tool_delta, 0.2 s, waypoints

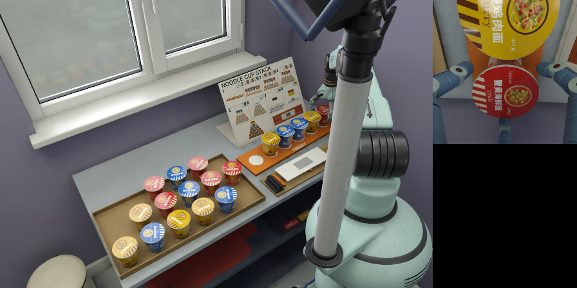R 466 936 1314, 0 100 1, -11 -1 99, 91, tips 0 -54 147, 46 27 146, -46 27 147. Base. Camera 1014, -3 65 76, 100 4 0

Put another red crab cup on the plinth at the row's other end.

R503497478500500500501t500500500i500500500m500500500
